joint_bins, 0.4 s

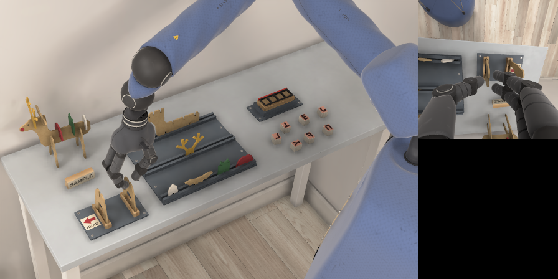R joints 117 11 -108 107 -65 18 119, 671 142 112, 4 10 -99, 35 93 11, 16, tips 0 -20 176, 15 19 178, -15 19 178. Torso joints 544. Camera -151 1002 1416, 40 -59 -70, -79 -61 5

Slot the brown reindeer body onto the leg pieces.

138 144 120 130 131 143 59 34 128 128 128 128 128 128 128 128 128 128
